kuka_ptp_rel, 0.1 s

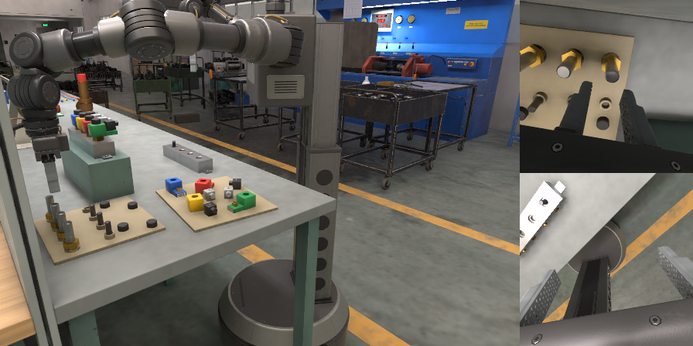R joints 127 33 -85 142 -79 38 -156, 335 -194 1163, 0 0 -100, 0 -100 0, 110. L joints 98 33 -123 48 -72 25 131, 639 466 947, 0 -1 -100, 42 -91 1, 33. Torso joints 761. Base. Camera 269 1306 1253, -12 -94 -33, -99 13 0

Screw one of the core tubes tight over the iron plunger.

R: PTP_REL {A1 -0.04, A2 0.04, A3 -0.05, A4 -0.05, A5 -0.05, A6 -0.04, A7 -0.13}
L: PTP_REL {A1 -0.49, A2 -1.20, A3 -0.79, A4 -2.57, A5 -0.31, A6 1.32, A7 0.00}
